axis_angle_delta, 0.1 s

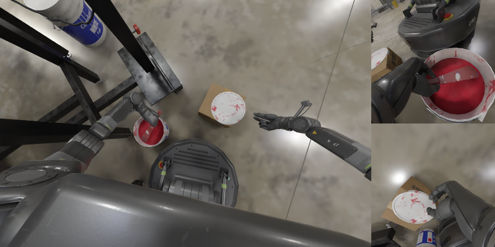R 452 -294 246, 26 84 -47, -14 -45 -88, 21, tips 15 29 124, 23 65 125, 6 64 125, -10 40 66, -22 39 60. L 307 315 192, -26 13 -96, 42 91 0, 11, tips 16 -28 125, 15 -62 125, 7 -45 62, -11 -44 55, -22 -42 50. Camera 297 14 977, 6 11 -99, 17 -98 -10

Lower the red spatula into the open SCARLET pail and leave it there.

right gripper: 2.1; thumb: 0.0 0.0 0.0; index: 0.0 0.0 0.0; middle: 0.0 0.0 0.0; ring: 0.0 0.0 0.0; little: 0.0 0.0 0.0
left position: 0.0 0.0 0.0; rotation: 0.33 -0.65 -0.68 0.1; gripper: 1.0; thumb: 0.1 0.0 -0.1; index: 0.0 -0.1 0.0; middle: 0.0 0.0 0.0; ring: 0.0 0.0 0.0; little: 0.0 0.0 0.0
